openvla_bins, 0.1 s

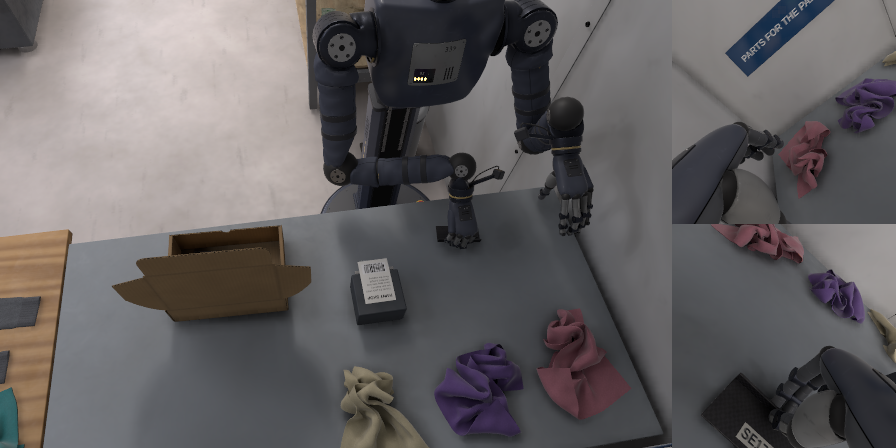R 344 41 1341, -2 50 87, 17 86 -48, 0, tips 16 40 124, 21 55 125, 4 53 125, -12 50 122, -28 50 110. L 500 -27 1115, 2 70 72, -16 -71 69, 96, tips 15 12 123, 21 -106 124, 4 -106 125, -13 -107 122, -28 -104 102. Base. Camera 1196, 3 -49 -87

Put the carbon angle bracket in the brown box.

128 128 128 128 128 128 0 128 128 128 128 128 128 128 128 128 128 126 127 128 128 128 128 128 128 128 128 128 255 128 128 128 128 128 128 128 128 128 128 128 128 128 128 128 128 128 128
